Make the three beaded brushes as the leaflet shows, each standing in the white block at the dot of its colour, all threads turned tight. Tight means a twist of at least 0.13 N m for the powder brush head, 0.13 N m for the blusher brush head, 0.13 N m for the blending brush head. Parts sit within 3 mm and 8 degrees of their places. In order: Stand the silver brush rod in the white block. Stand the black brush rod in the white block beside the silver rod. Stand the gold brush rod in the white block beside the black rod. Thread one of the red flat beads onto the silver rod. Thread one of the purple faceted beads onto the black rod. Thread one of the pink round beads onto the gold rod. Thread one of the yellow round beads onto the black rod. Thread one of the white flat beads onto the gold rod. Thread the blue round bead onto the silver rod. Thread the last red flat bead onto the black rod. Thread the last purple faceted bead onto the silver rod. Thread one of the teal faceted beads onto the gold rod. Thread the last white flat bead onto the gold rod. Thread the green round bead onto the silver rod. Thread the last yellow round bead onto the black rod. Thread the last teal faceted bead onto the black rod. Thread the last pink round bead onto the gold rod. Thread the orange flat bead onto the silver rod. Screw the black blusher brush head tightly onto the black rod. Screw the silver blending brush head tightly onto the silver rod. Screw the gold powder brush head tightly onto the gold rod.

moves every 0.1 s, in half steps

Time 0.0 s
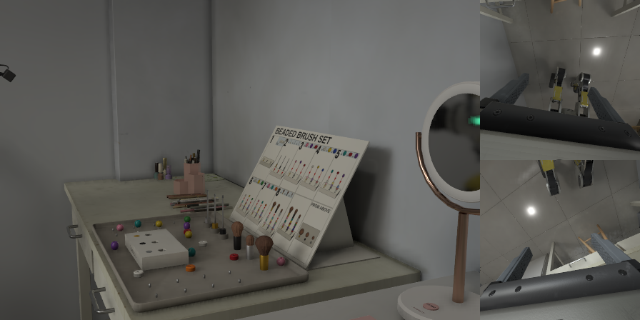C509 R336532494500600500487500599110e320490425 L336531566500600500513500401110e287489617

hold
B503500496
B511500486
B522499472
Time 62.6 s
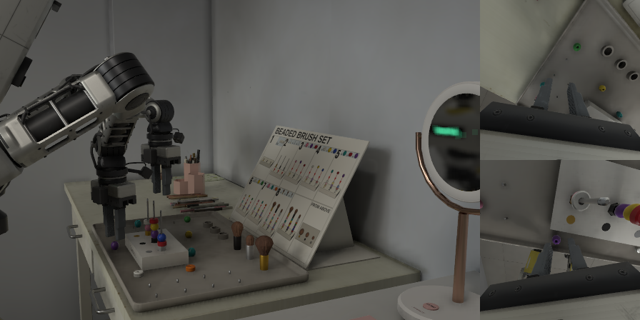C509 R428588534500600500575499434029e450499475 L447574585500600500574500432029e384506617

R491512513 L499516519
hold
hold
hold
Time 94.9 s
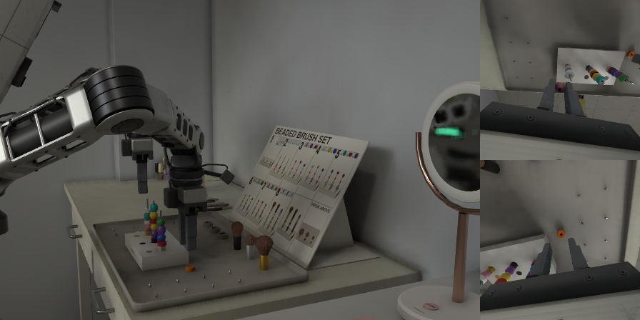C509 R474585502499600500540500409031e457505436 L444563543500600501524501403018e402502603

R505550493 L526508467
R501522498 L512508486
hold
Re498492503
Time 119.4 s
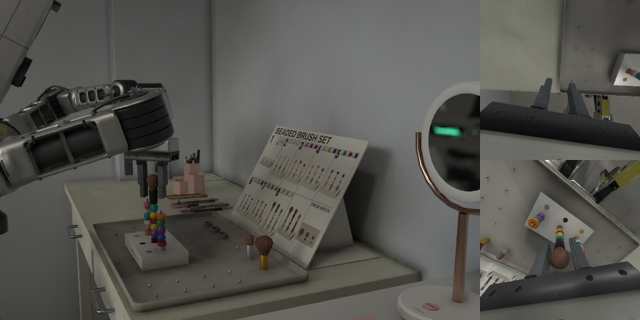C509 R452562526500600500403500523034e461514455 L425560588500600500524500403030e364516626

R500500500500436500500
R500500500500476500500
hold
R500500500
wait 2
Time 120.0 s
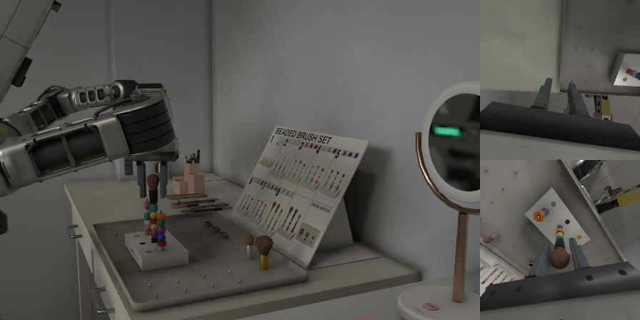C509 R452562526500600500400500504034e462516455 L425560588500600500524500403030e364516626

R500500500500546500466
R500500500500592500500
R500500500500610500500e492476497
R500500500500612500500
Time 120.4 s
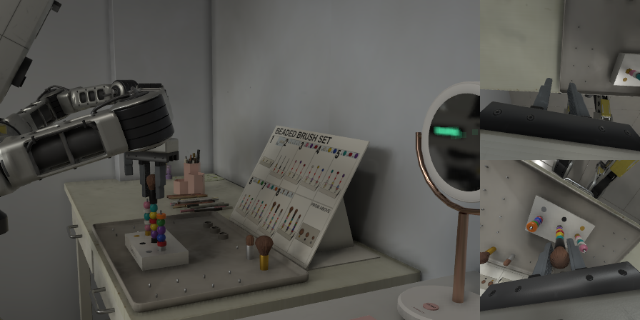C509 R452562526500600500411500546026e461513455 L425560588500600500524500403030e364516626

R500500500500612500500
R500500500500612500500
R500500500500610500500e491476499
R500500500500610500500
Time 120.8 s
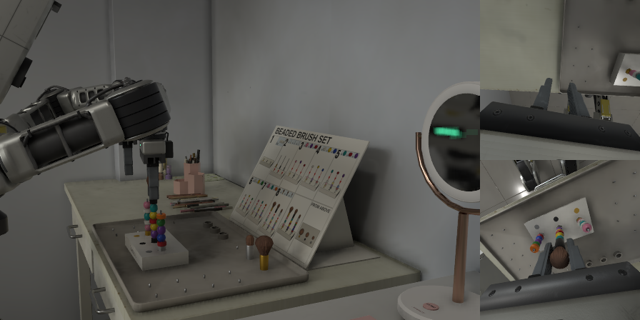C509 R452562526500600500474500597026e460509454 L425560588500600500524500403030e364516626

R500500500500612500500
R500500500500612500500
R500500500500612500500e487472501
R500500500500610500500
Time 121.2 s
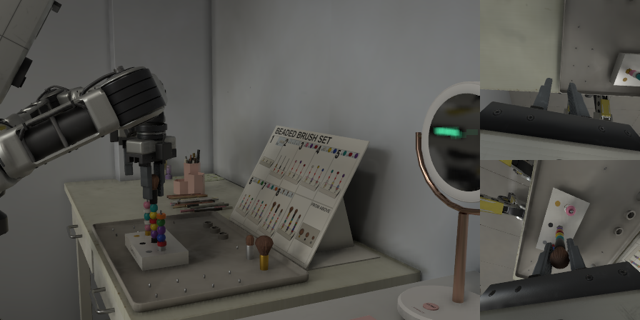C509 R452562526500600500562500578026e457504454 L425560588500600500524500403030e364516626

R500500500500610500500
R500500500500612500500
R498500499499612502500e483470503
R498500499499612502500
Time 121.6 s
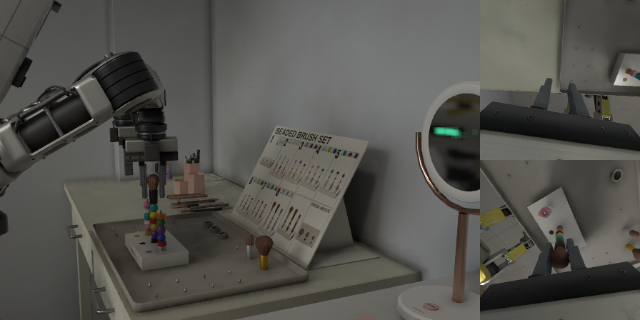C509 R452562526500600500599500517026e454498455 L425560588500600500524500403030e364516626

R500500500500610500500
R500500500500610500500
R500500500500612500500e477468505
R500500500500612500500
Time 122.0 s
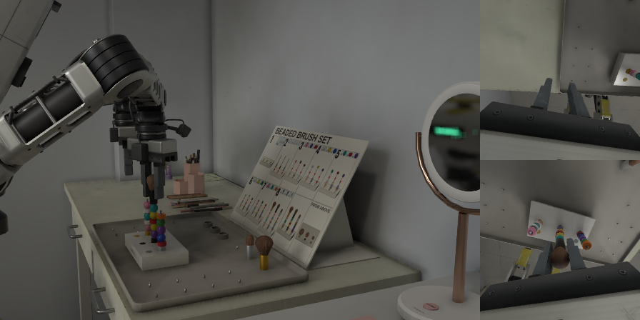C509 R452562526500600500572500431026e450492456 L425560588500600500524500403030e364516626

R500500500500610500500
R500500500500610500500
R500500500500612500500e468466514
R500500500500612500500
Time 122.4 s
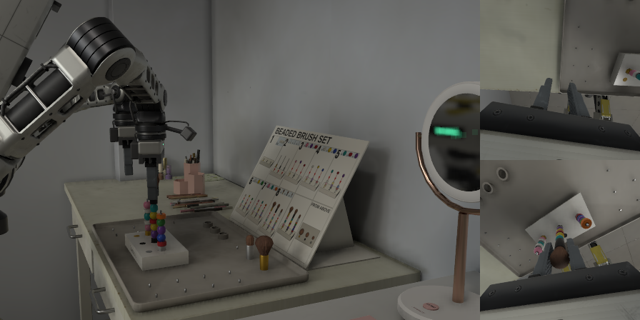C509 R452562526500600500498500400026e444485458 L425560588500600500524500403030e364516626

R500500500500610500500
R500500500500610500500
R500500500500612500500
R500500500498604499500
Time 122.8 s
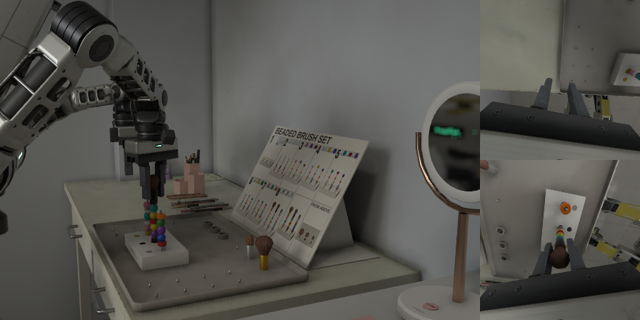C509 R452563526500600500425500434026e437479461 L425560588500600500524500403030e364516626

R500500500498564499500
R500500500500524500500
hold
hold
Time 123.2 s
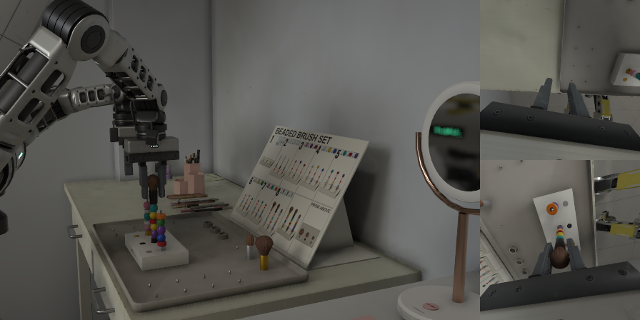C509 R452563526500600500409500459026e434477463 L425560588500600500524500403030e364516626

hold
hold
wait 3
R500500500500454500510
R500500500500408500508
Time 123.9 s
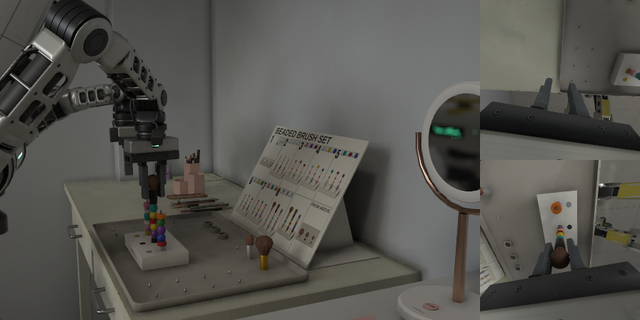C509 R452563526500600500421500439036e435478463 L425560588500600500524500403030e364516626

R500502500500390500500
R500502500500388500500e533526484
R500500500500388500500
R500500500500390500500
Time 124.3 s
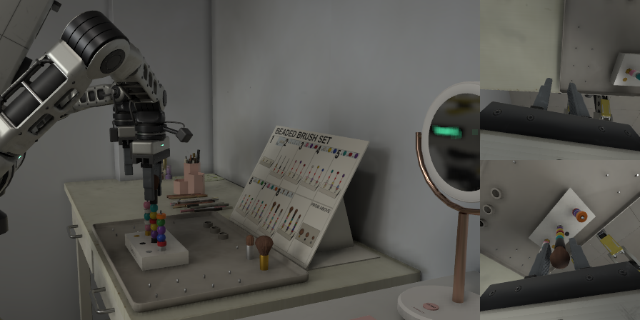C509 R452563526500600500492500400034e443484459 L425560588500600500524500403030e364516626

R500500500500390500500
R500500500500388500500
R500500500500390500500
R500500500500390500500e521526495
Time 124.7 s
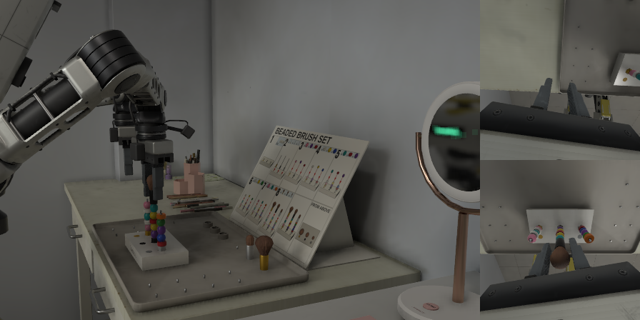C509 R452563526500600500560500420034e450491456 L425560588500600500524500403030e364516626

R500500500500388500500
R500500500500388500500
R500502500500390500500
R500500500500390500500
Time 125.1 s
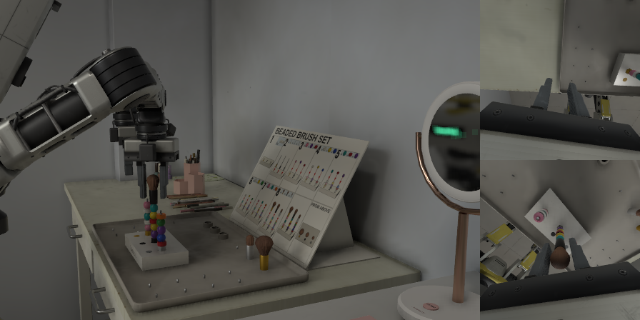C509 R452563526500600500600500501034e454497455 L425560588500600500524500403030e364516626

R500500500500390500500e513524499
R500500500500390500500
R500500500500388500500
R500502500500388500500
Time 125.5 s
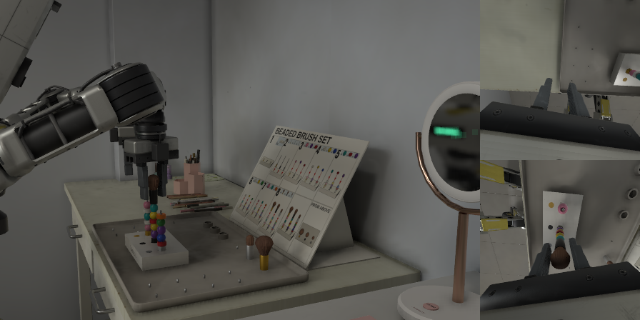C509 R452562526500600500574500567034e457503454 L425560588500600500524500403030e364516626

R500502500500390500500e509520501
R500500500500390500500
R499498502500388500500
R500500500500388500500
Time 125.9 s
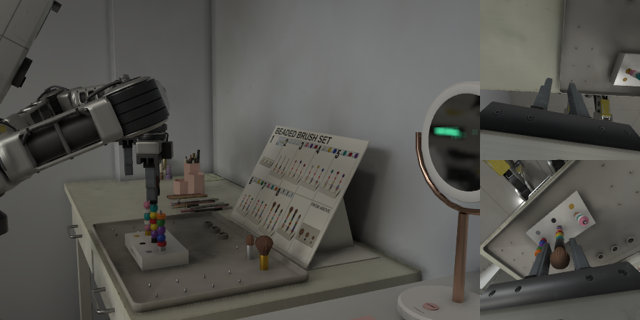C509 R452563526500600500501500600034e459508454 L425560588500600500524500403030e364516626

R500502500500388500500e508520503
R500502500498390499500
R500500500498390499500
R500500500500388500500
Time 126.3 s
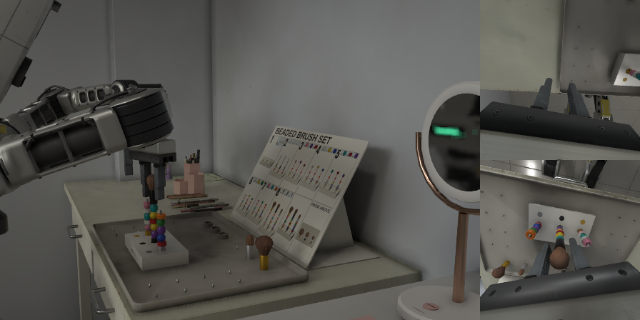C509 R452563526500600500427500568034e461513455 L425560588500600500524500403030e364516626

R500500500499388502500e504514501
R500500500500396500500
R499500502500436500500
R500500500500476500500
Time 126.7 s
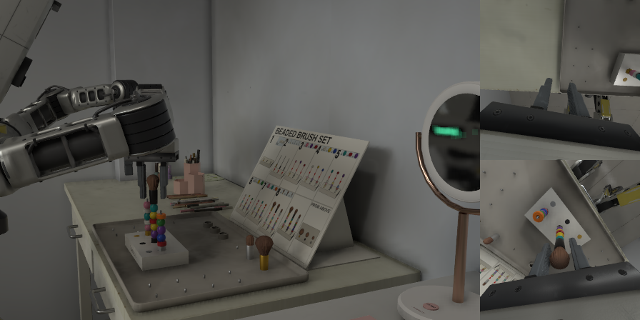C509 R452563526500600500400500506034e462516455 L425560588500600500524500403030e364516626

R500500500
hold
R500500500500510500466
R500500500500548500500
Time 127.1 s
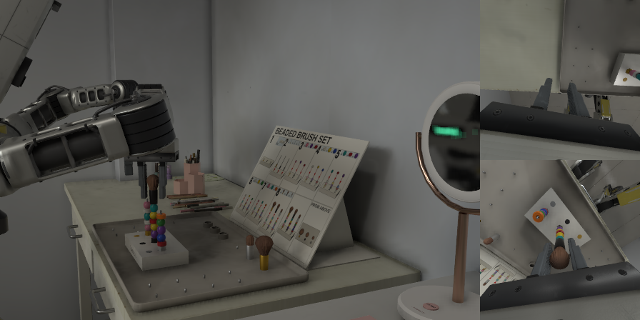C509 R452563526500600500401500511026e462516455 L425560588500600500524500403030e364516626

R500500500500588500500
R500500500500606500500
R500500500500610500500e492476497
R500500500500612500500
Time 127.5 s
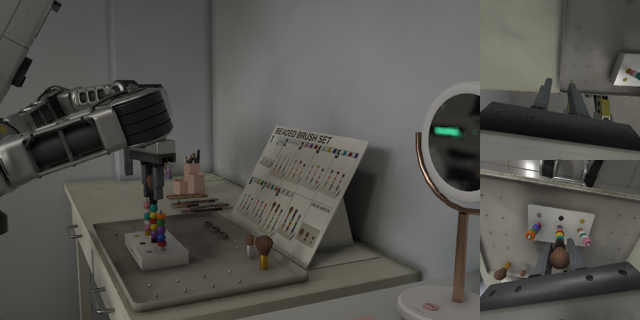C509 R452563526500600500429500571026e461513455 L425560588500600500524500403030e364516626

R500500500500612500500
R500500500500612500500
R500500500500612500500e491476499
R500500500500610500500
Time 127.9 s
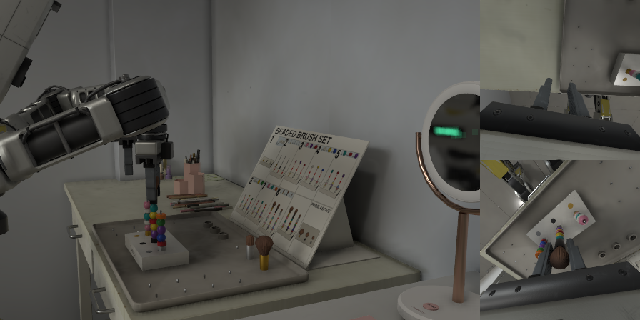C509 R452563526500600500515500599026e459508455 L425560588500600500524500403030e364516626

R500500500500610500500
R500500500500612500500e488474499
R500500500500612500500
R500500500500612500500
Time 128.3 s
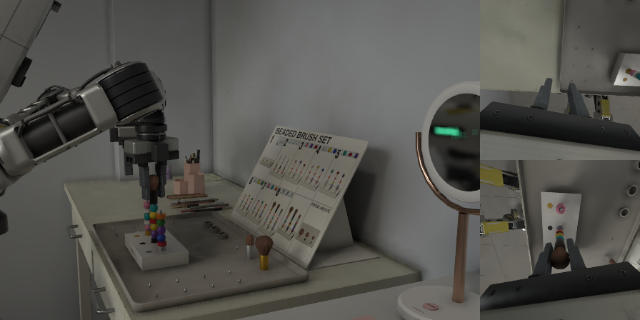C509 R452563526500600500583500555026e457503455 L425560588500600500524500403030e364516626

R500500500500612500500
R500500500500610500500e483470503
R498500499500610500500
R498500499500612500500
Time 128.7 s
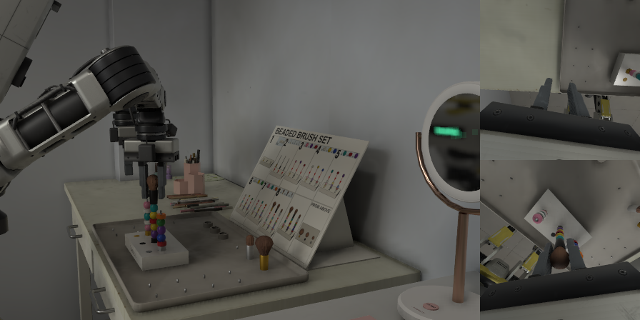C509 R452563526500600500597500476026e454497455 L425560588500600500524500403030e364516626

R500500500500612500500
R500500500500610500500e478468507
R500500500500610500500
R499500502500612500500
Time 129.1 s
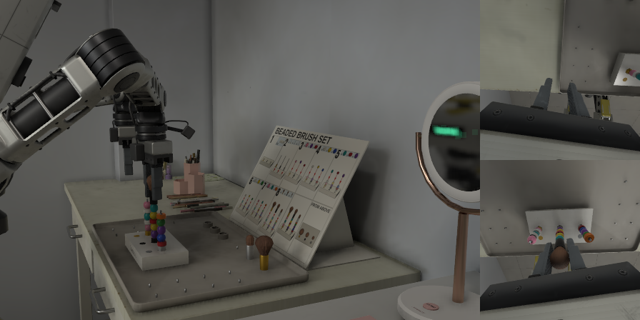C509 R452563526500600500557500418026e450491456 L425560588500600500524500403030e364516626

R499500502500612500500
R500500500502612501500e469468510
R500500500502610501500
R500500500500610500500
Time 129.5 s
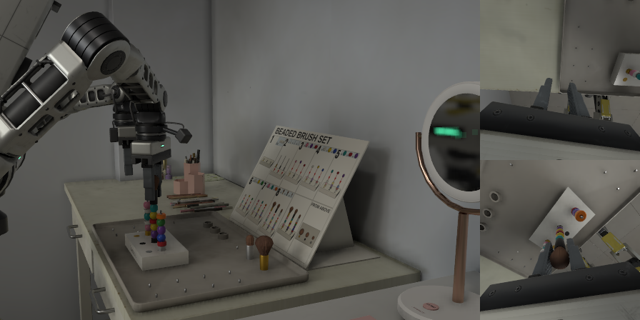C509 R452563526500600500467500405026e443484459 L425560588500600500524500403030e364516626

R500500500498612499500
R500500500498612499500
R500500500500604500500
R500498500500564500500
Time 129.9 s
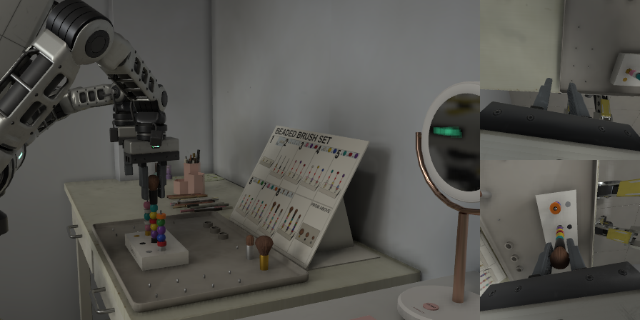C509 R452563526500600500411500455026e436478463 L425560588500600500524500403030e364516626

R500498500500522500500
hold
R500498500500500500500
R500498500500492500510
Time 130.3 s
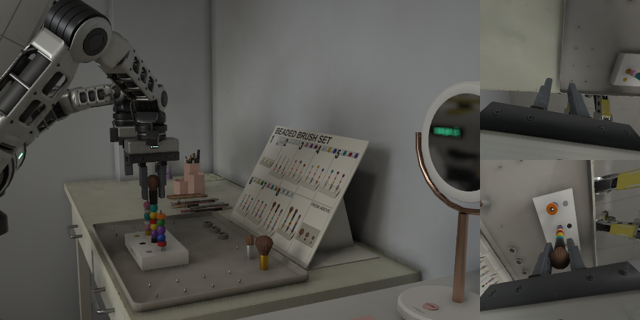C509 R452563526500600500409500458026e435478463 L425560588500600500524500403030e364516626

R500500500500454500508
R500500500500412500500
R500500500500392500500
R500500500500390500500
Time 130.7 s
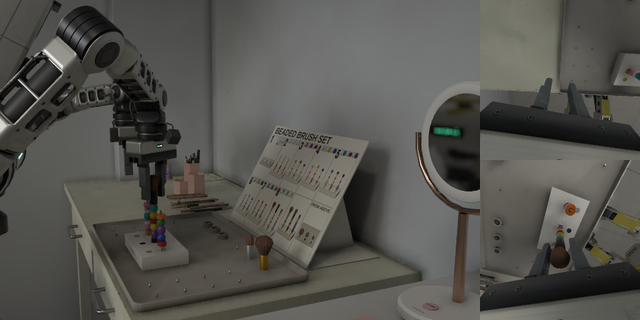C509 R452563526500600500443500418034e441482460 L425560588500600500524500403030e364516626

R500500500500390500500e531526488
R500502500500390500500
R500502500500388500500
R501500498500388500500
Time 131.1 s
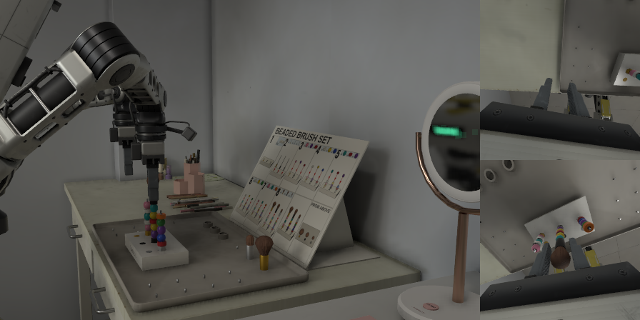C509 R452563526500600500523500403034e447488457 L425560588500600500524500403030e364516626

R500500500500390500500
R500500500500390500500
R500500500500390500500e518526495
R500500500500390500500
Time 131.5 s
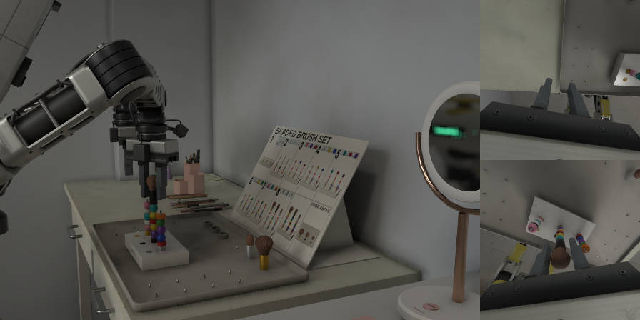C509 R452563526500600500592500460034e452495455 L425560588500600500524500403030e364516626

R500500500500388500500
R500502500500388500500
R500500500500390500500e513524499
R500500500500390500500
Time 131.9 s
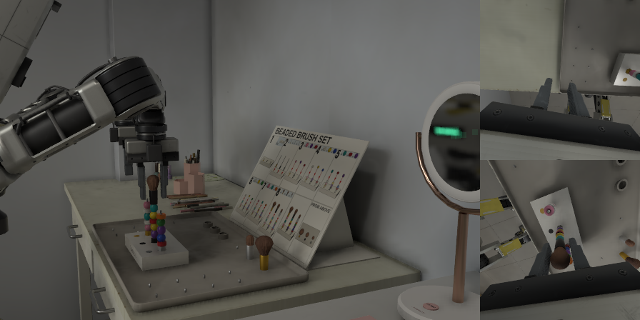C509 R452563526500600500591500540034e456501455 L425560588500600500524500403030e364516626

R500500500500388500500
R500502500500388500500e512522501
R500500500500390500500
R500500500500390500500
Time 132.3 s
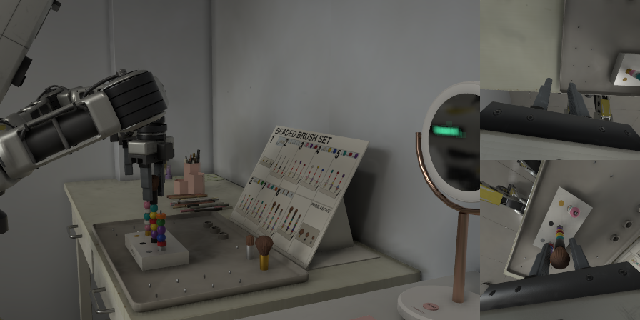C509 R452563526500600500532500595034e459506454 L425560588500600500524500403030e364516626

R500500500499388502500
R500500500497388500500
R499500502500388500500e505516503
R499502502500390500500
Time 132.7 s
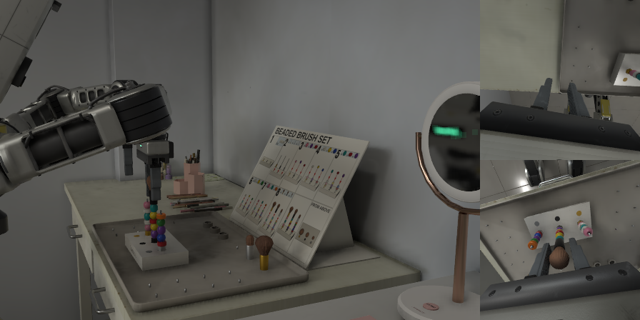C509 R452563526500600500460500592034e461511455 L425561588500600500524500403030e364516626

R500500500500390500500
R500500500500388500500
R500500500500388500500
R500500500500396500500e503512502
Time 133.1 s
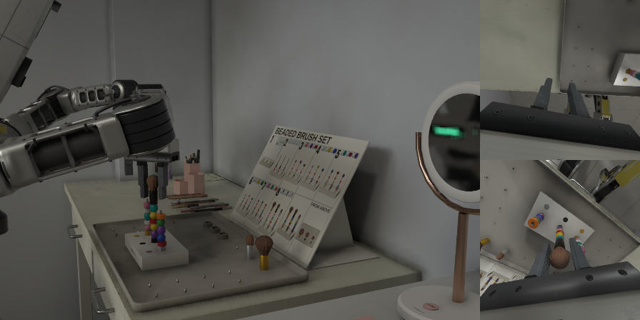C509 R452563526500600500406500533034e462516455 L425560588500600500524500403030e364516626

R498500499500436500500
R500500500500476500500
hold
hold
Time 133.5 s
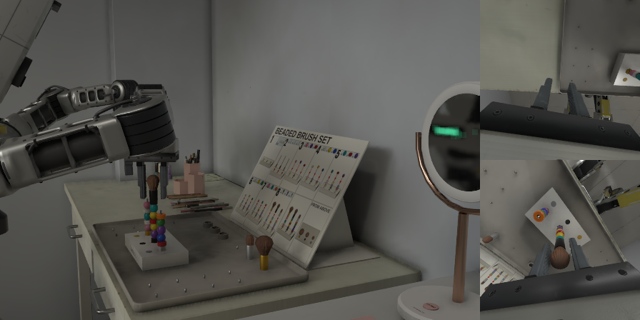C509 R452563526500600500400500504034e462516455 L425560588500600500524500403030e364516626

R500500500500544500466
R500500500500588500500
R500500500500604500500
R500500500500604500500e494478498
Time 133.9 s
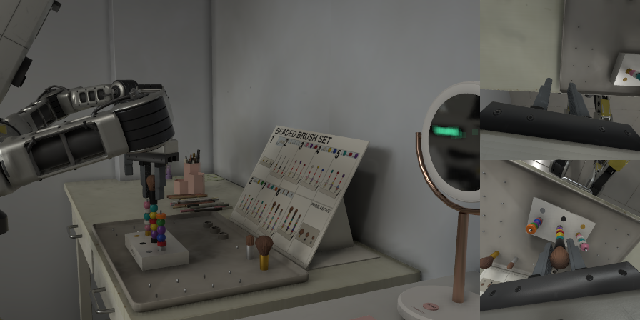C509 R452563526500600500415500552026e462515455 L425560588500600500524500403030e364516626

R500500500500604500500
R500500500500604500500
R500500500500604500500
R500500500500604500500e491476499
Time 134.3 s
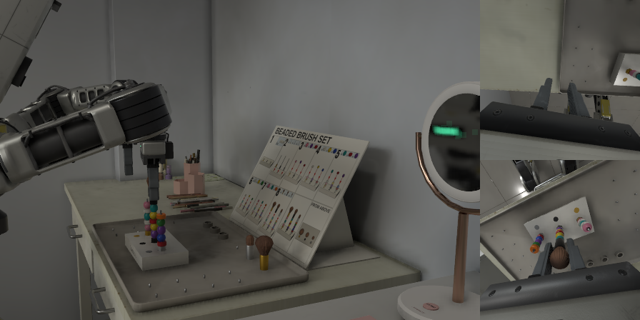C509 R452563526500600500485500599026e460511455 L425560588500600500524500403030e364516626

R500500500500604500500
R500500500500604500500
R500500500500604500500
R500500500500602500500e488476499
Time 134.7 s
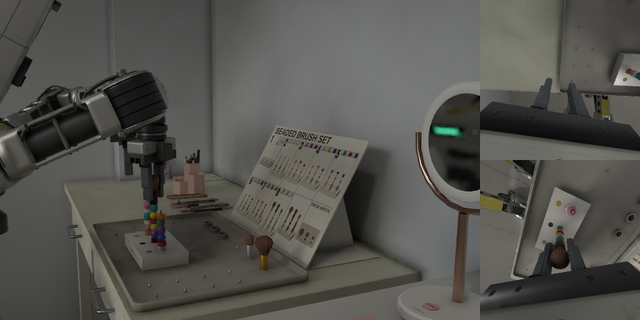C509 R452563526500600500559500581026e459506455 L425560588500600500524500403030e364516626

R500500500500602500500
R500500500500604500500
R500500500500604500500
R498500499500604500500e486472502
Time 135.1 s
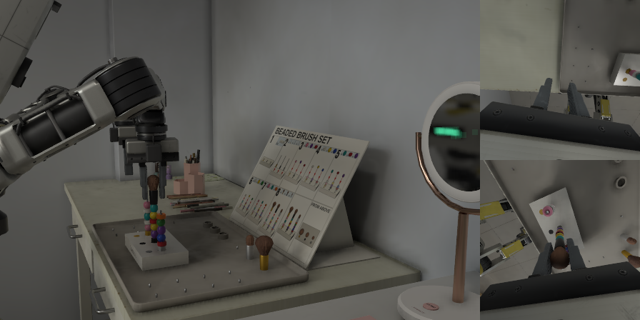C509 R452563526500600500598500518026e456501455 L425560588500600500524500403030e364516626

R498500499500604500500
R500500500500604500500
R500500500499606502500
R500500500499606502500e478470507
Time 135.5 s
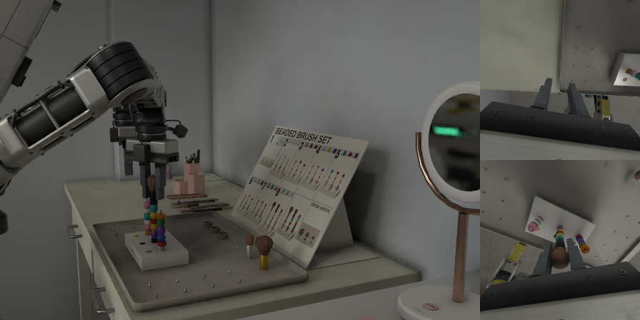C509 R452563526500600500582500443026e453496455 L425560588500600500524500403030e364516626

R499500502500604500500
R500500500500604500500
R500500500500606500500
R500500500500606500500
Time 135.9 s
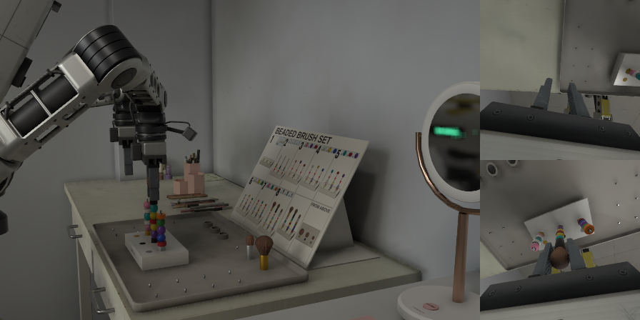C509 R452563526500600500520500402026e448489457 L425560588500600500524500403030e364516626

R500500500498606499500
R500500500498606499500e468466514
R500500500500606500500
R500500500500604500500
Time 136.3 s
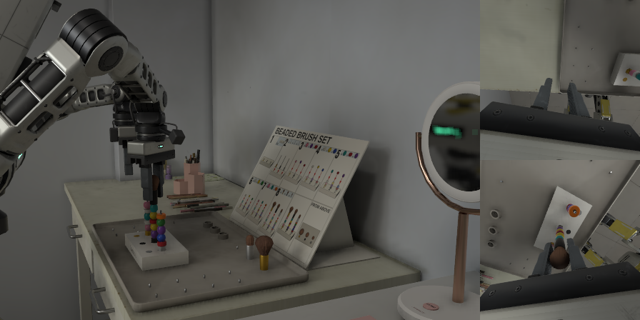C509 R452563526500600500446500416027e442483460 L425560588500600500524500403030e364516626

R500498500500590500500
R500498500500574500500
R500498500500558500500
R500498500500542500500
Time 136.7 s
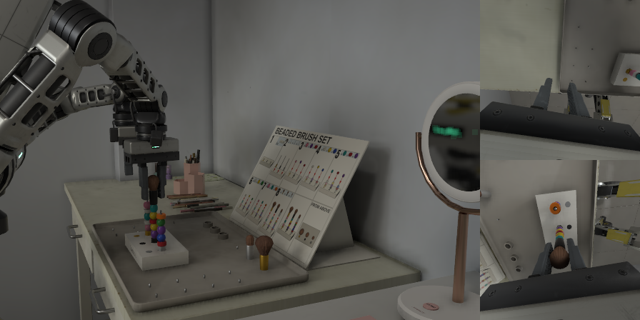C509 R452563526500600500412500453026e437479462 L425560588500600500524500403030e364516626

R502500501500524500500
hold
R500500500
hold
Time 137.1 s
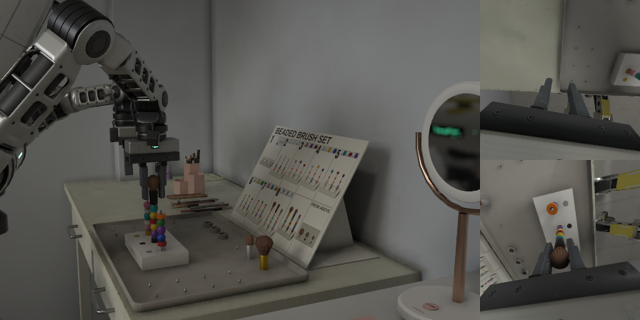C509 R452563526500600500409500458025e436478463 L425560588500600500524500403030e364516626

R500500500501500498510
R500500500500502500508
R500500500500494500500
R500500500500456500500
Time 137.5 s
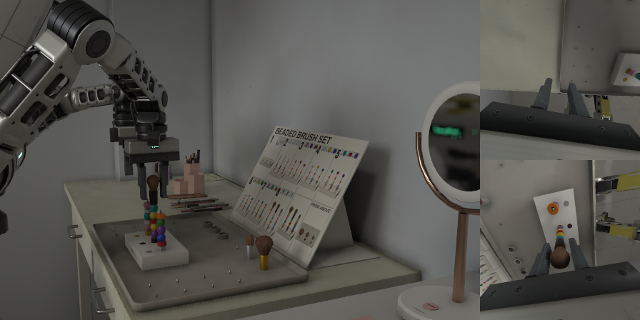C509 R452563527500600500412500453033e436478463 L425560588500600500524500403030e364516626

R498500499500418500500
R501500498500400500500
R500500500500396500500
R500500500500396500500e527526490
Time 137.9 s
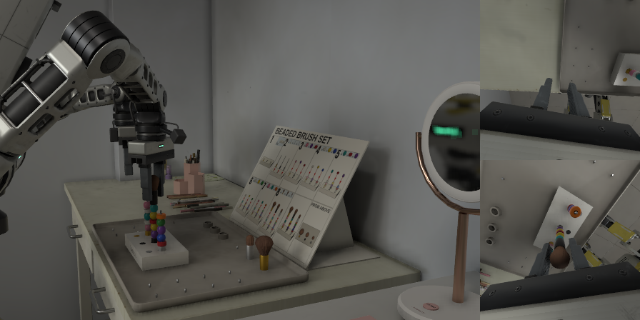C509 R452563526500600500467500406033e443484459 L425560588500600500524500403030e364516626

R500500500500404500500
R500500500500440500500
R500500500500478500500
R500500500
